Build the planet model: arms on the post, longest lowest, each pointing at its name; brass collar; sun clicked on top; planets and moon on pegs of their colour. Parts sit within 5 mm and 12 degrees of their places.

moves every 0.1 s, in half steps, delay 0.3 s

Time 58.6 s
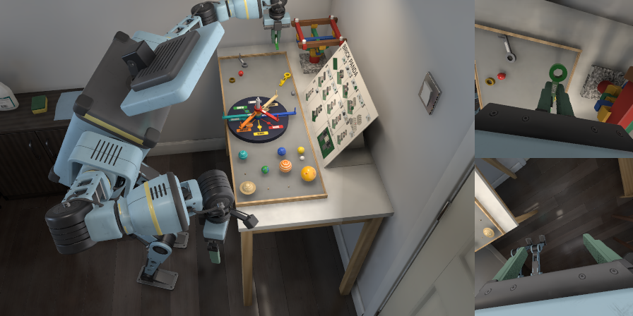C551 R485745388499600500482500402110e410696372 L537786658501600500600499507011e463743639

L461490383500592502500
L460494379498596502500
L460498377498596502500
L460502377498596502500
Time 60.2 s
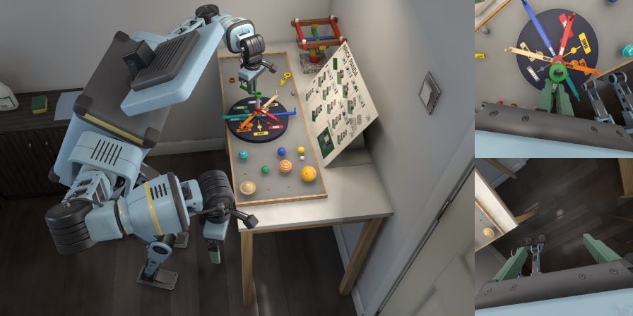C551 R485745388499600500482500402110e410696372 L509786573500600500438500422011e468744636

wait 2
L500504500
L500506502
L498508502
L498510500
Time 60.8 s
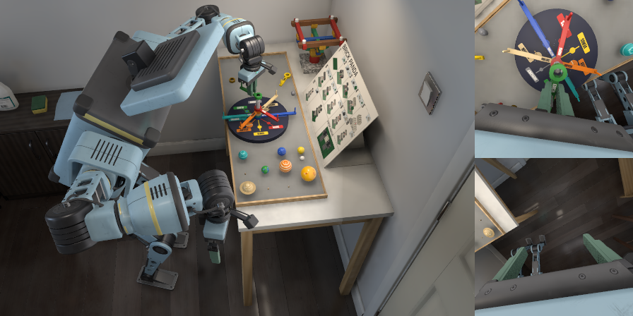C551 R485745388499600500482500402110e410696372 L509786573500600500437500422011e468744636

L500510500
L500510500
L500510500
L500510500500500498500
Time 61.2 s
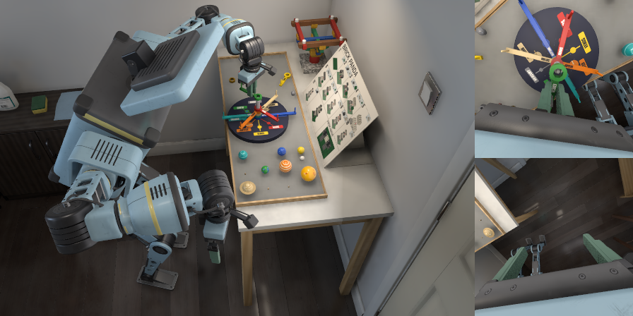C551 R485745388499600500482500402110e410696372 L509788573500600500438500422011e467745636

L500510500
L500510500
hold
hold
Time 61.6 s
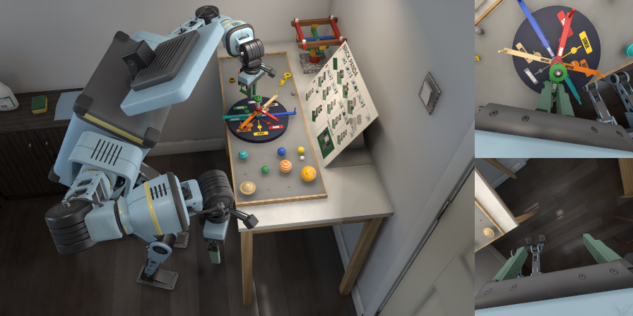C551 R485745388499600500482500402110e410696372 L509790573501600500438500422011e467745637

hold
L500524500
L500546500
L500546500
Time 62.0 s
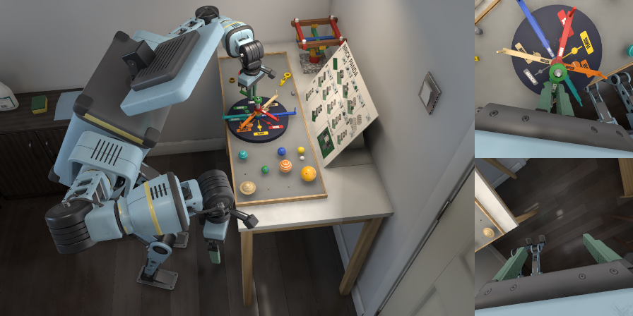C551 R485745388499600500482500402110e410696372 L509791573500600500438500422011e467745637

L500532500500500500510
L500516500
L500504500
hold
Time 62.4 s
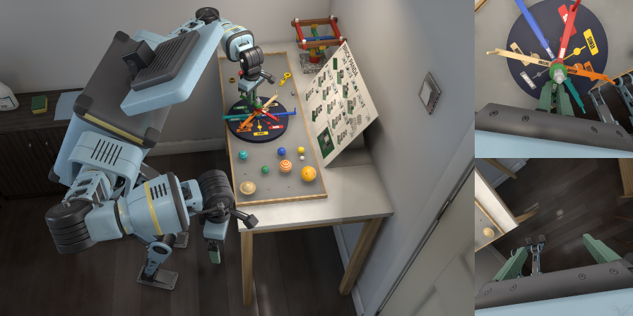C551 R485745388499600500482500402110e410696372 L509799573500600500438500422011e466747637

hold
hold
L500476500
L504454504500502500500
L515448520500516500500
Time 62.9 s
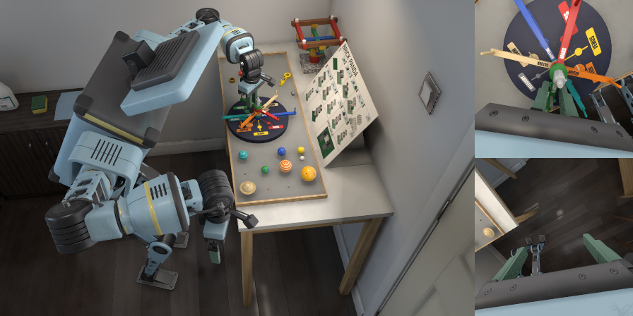C551 R485745388499600500482500402110e410696372 L509801573500600500437500422021e466748637

L529454543500532500500
L546474567500548500500
L557494586500560500500
L563512592500568500500
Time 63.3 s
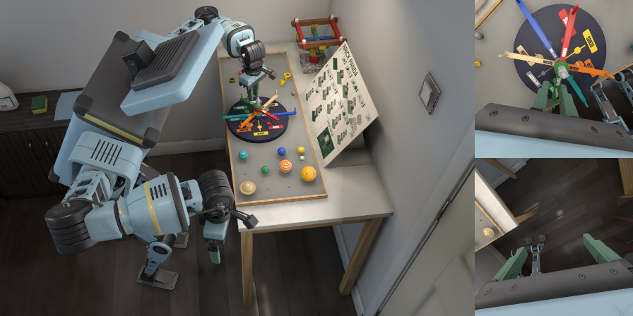C551 R485745388499600500482500402110e410696372 L511791576500600500431500428021e466746637

L563522594500570500500
L563530594500568500500e500500500
L563536590500568498500e508498496
L561542588502568498500
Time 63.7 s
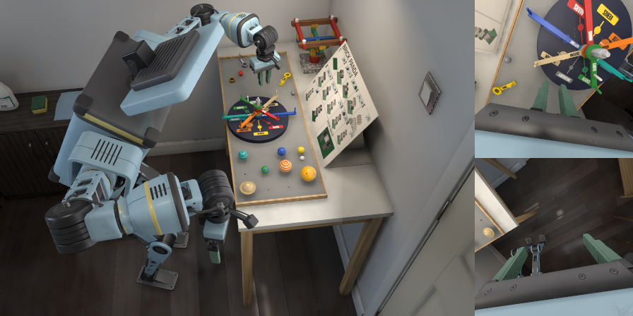C551 R485745388499600500482500402110e410696372 L524791595500600499406500466021e462745639

L557546586502564498500
L552546578500558500500
L544544563500548500500
L531538543502532498500
